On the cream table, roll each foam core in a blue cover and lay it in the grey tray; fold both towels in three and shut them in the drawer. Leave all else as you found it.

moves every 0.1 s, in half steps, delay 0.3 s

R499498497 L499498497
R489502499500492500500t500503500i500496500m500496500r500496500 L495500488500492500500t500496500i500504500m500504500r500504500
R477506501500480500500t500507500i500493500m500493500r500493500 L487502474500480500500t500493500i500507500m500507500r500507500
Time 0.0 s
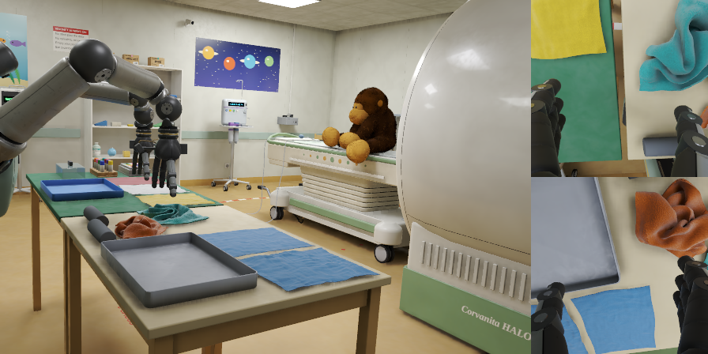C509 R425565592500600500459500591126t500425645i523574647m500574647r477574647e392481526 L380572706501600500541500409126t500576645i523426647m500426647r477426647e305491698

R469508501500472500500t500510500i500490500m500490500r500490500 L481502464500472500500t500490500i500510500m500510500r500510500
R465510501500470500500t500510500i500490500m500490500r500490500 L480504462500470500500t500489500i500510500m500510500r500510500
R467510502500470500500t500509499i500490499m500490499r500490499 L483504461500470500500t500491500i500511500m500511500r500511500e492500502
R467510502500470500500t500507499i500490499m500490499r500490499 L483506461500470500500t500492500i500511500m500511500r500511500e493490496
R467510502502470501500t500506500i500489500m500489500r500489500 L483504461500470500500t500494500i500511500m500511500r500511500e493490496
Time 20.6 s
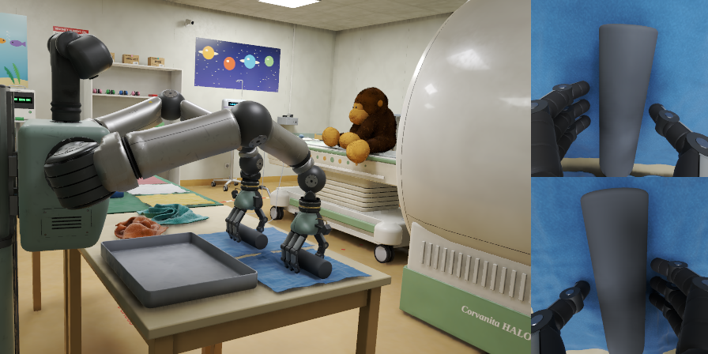C509 R529606555500600500415500448071t500456645i523544646m500544646r477543647e485511498 L487603612500600500585500552070t500544645i523458646m500457647r477458646e418504629

R507502504i500498501r500499500e499520513
hold
Rm500498501
hold
hold
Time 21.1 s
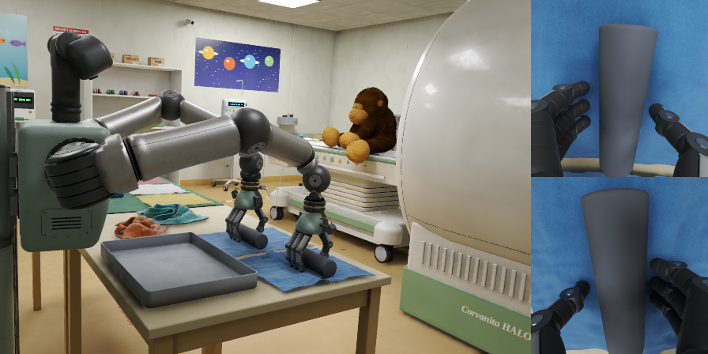C509 R533606557500600500415500448070t500456645i523543646m500543646r477544647e484515502 L487603612500600500585500552070t500544645i523458646m500457647r477458646e418504629

R506504501
R510504506i500498500
R510502506m500498500
R507498504
R504492500i500498500
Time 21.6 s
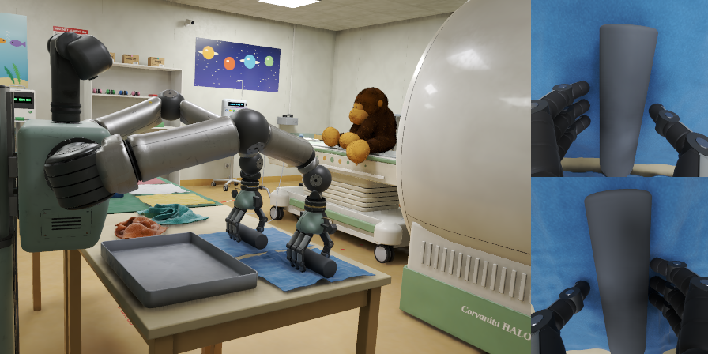C509 R534606557500600499415500448070t500455645i523543647m500544647r477543647e484515503 L487603612500600500585500552070t500544645i523458646m500457647r477458646e418504629

R499486497
R496482495502500501500i500500499m500500499
R495482497i500501500
R497488498m500501500
Ri500501500
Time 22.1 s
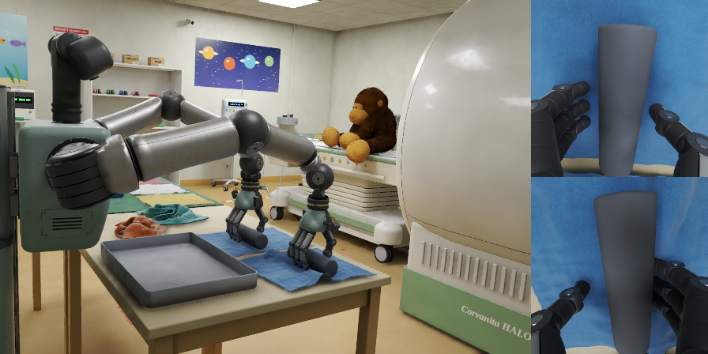C509 R535604558500600500415500448069t500455645i523542647m500542647r477543647e483516505 L487603612500600500585500552070t500544645i523458646m500457647r477458646e418504629

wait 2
Rt500503500i500497500m500496500r500496500
Rt500505500i500495500m500495500r500495500
Ri500495500m500495500r500495500
Rt500505500i500495500m500495500r500495500
Rt500505500i500495500m500495500r500495500
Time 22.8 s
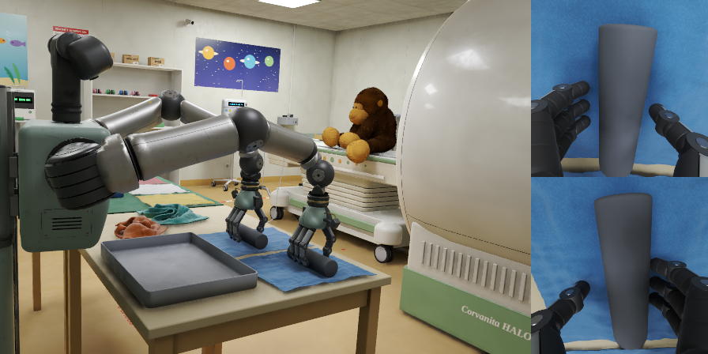C509 R535602558500600500415500448069t500456645i523542647m500542647r477542647e483514504 L487603612500600500585500552070t500544645i523458646m500457647r477458646e418504629

Rt500505500i500495500m500495500r500495500
Rt500505500i500495500m500495500r500495500
Rt500505500i500495500m500495500r500495500
Rt500505500i500495500m500495500r500495500
Rt500505500i500495500m500494500r500495500
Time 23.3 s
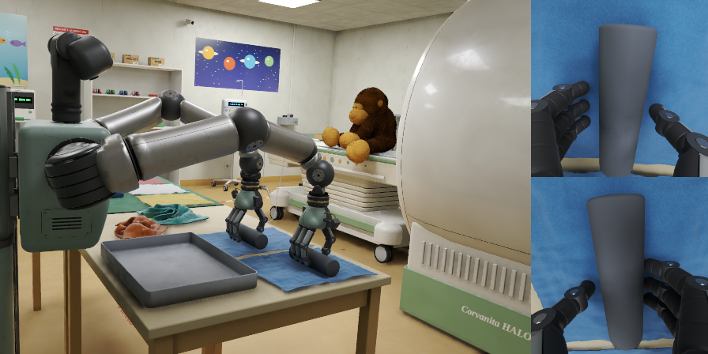C509 R535602558500600500415500448055t500462645i523535647m500535647r477535647e483514504 L487603612500600500585500552070t500544645i523458646m500457647r477458646e418504629

Rt500501500i500499500m500499500r500499500
Rt500504499i500499499m500499499r500499499
hold
Ri500498499m500498499r500498499
Ri500498500m500497500r500498500
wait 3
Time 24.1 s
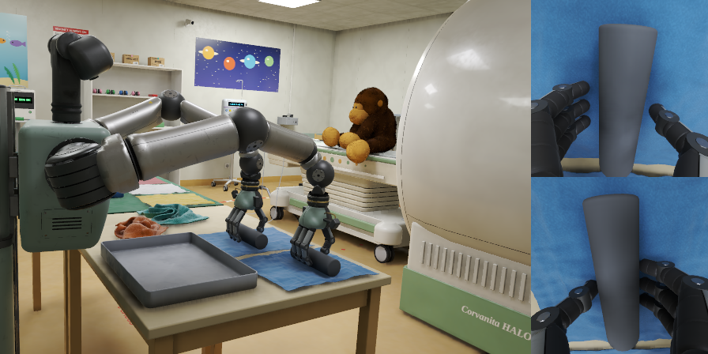C509 R535602558500600500415500448045t500467645i523530646m500530646r477530646e483514504 L487603612500600500585500552070t500544645i523458646m500457647r477458646e418504629

R496486495
R490476492
R482480488
R474490481
R464496475
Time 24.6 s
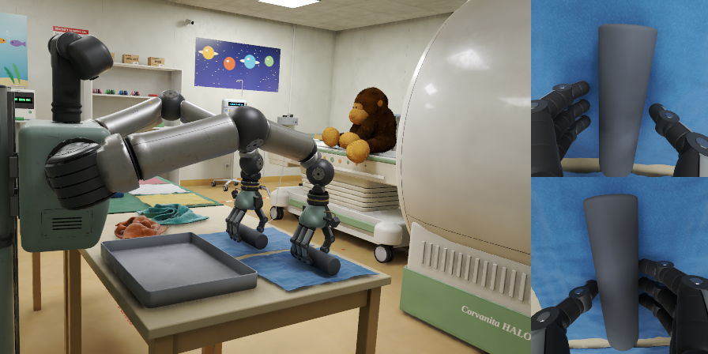C509 R535601558500600500415500448044t500467645i523530646m500529647r477529646e483514504 L487603612500600500585500552070t500544645i523458646m500457647r477458646e418504629

R460498473
R466500479
R478504486
R488510493
R493514496
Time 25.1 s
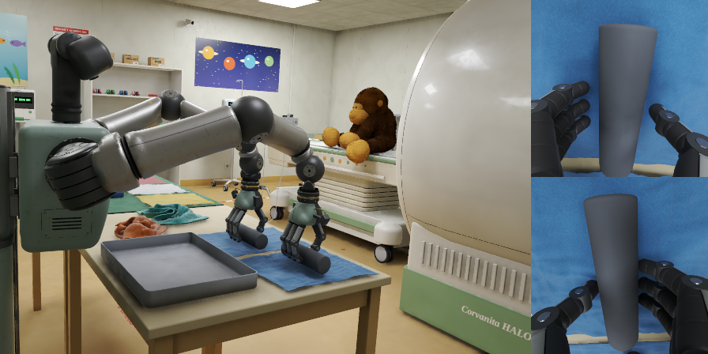C509 R526599553500600500415500448044t500468645i523530646m500529647r477529646e485509493 L487603612500600500585500552070t500544645i523458646m500457647r477458646e418504629

R495512497
hold
hold
Rt500503500i500498500
Rt500502500i500499500m500499500
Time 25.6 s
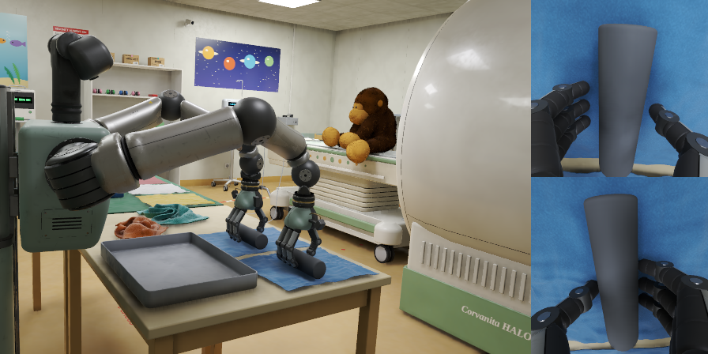C509 R524602552499600500415500448044t500468645i523529646m500529647r477529646e487509490 L487603612500600500585500552070t500544645i523458646m500457647r477458646e418504629

Rt500501500
Rt500499500i500501500m500501500r500501500
hold
Rt500498500i500502500m500502500r500502500
Rt500498500i500502500r500502500
Rt500496500i500504500m500503500r500504500
Rt500493500i500507500m500508500r500507500
Rt500490500i500510500m500511500r500510500
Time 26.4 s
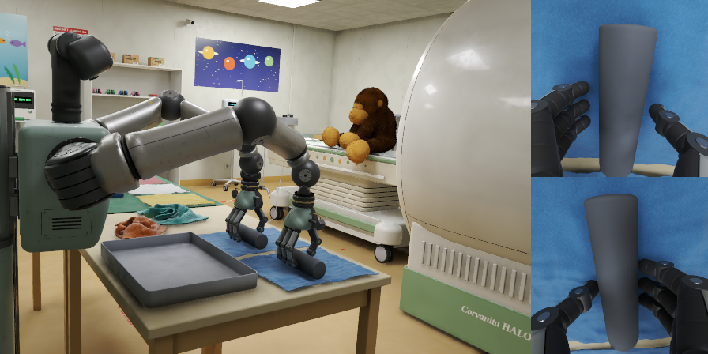C509 R524602552499600500415500448046t500467645i523530647m500530647r477530646e487509490 L487603612500600500585500552070t500544645i523458646m500457647r477458646e418504629

Ri500509500m500510500r500509500
hold
Rt500497500
hold
Ri500501500
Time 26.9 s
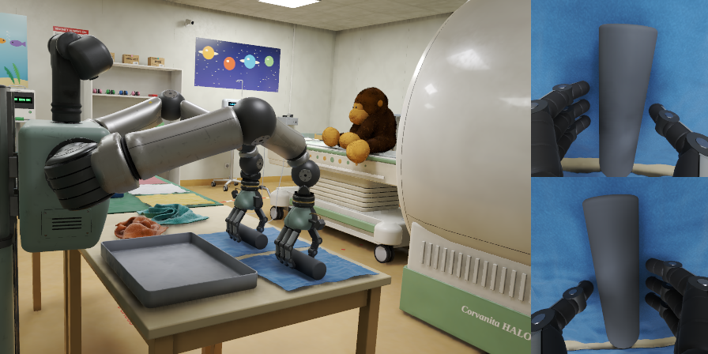C509 R524602552499600500415500448064t500458645i523540647m500540647r477540646e487509490 L487603612500600500585500552070t500544645i523458646m500457647r477458646e418504629

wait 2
R499482497 L498480499
R499464497 L498462499
R498456499 L498452499
R497456498 L497454498
R498458499 L499454497
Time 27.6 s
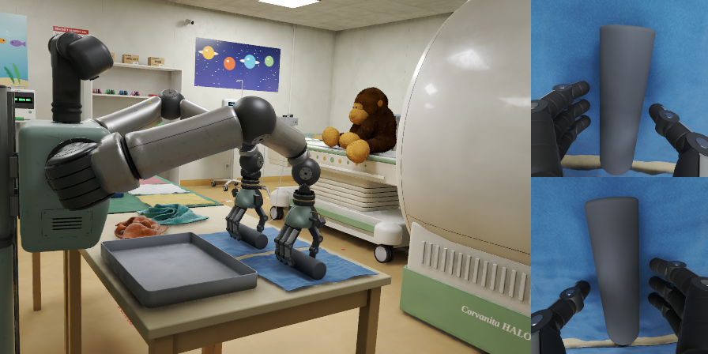C509 R524600552499600500415500448069t500456645i523543647m500543647r477542646e486509490 L487600612500600500585500552070t500544645i523458646m500457647r477458646e418503629

R498462499 L499458497
R498476499 L498474499
R498490499
L498498499
hold
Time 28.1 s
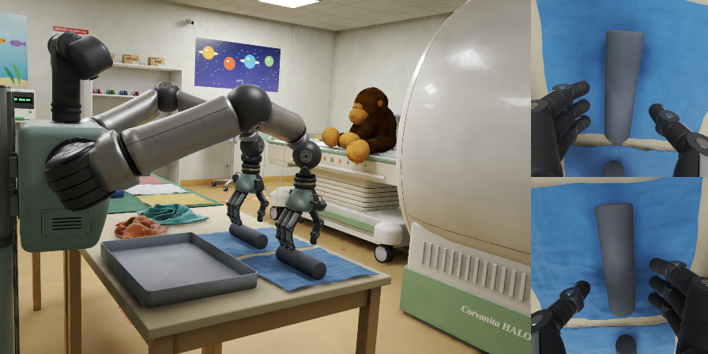C509 R524589552499600500415500448069t500456645i523543647m500543647r477542646e484503490 L487589612500600500585500552070t500544645i523458646m500457647r477458646e415497627

R493498501t500502500i500498500m500498500r500498500 L496498500t500498500i500502500m500502500r500502500
R465494517t500505500i500495500m500495500r500495500 L476494502t500495500i500505500m500505500r500505500
R437488536t500509500i500491500m500492500r500491500e485480519 L457488503t500491500i500509500m500509500r500509500
R425488545498500499500t500511500i500489500m500489500r500489500e477474529 L449488506t500489500i500511500m500511500r500511500
R426490543t500512500i500488500m500488500r500488500e480484532 L449490508499500502500t500488500i500512500m500512500r500512500
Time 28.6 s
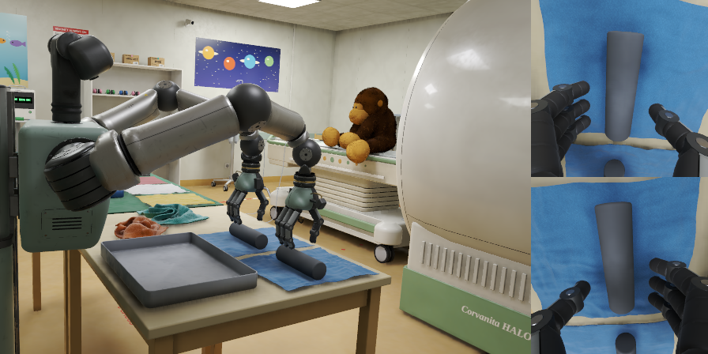C509 R523589552499600500415500448068t500456645i523542647m500542647r477542646e484502490 L486588612500600500585500552068t500544645i523458646m500458647r477458646e415497627

R430494543t500502500i500499500m500499500r500499500 L453494506t500498500i500501500m500501500r500501500
R434496541501500503500t500504500i500498500m500498500r500498500 L457496503t500495499i500503500m500503500r500502500
R435498539i500498500m500497500r500498500 L460496503t500498500i500502500m500502500r500502500
R435498539499500502500t500501500i500499500m500499500r500500501 L459496504t500499500i500501500m500501500r500501500
R436498540t500504500i500498500m500498500r500498500e476492539 L459496504499500502500t500496500i500502500m500502500r500502500
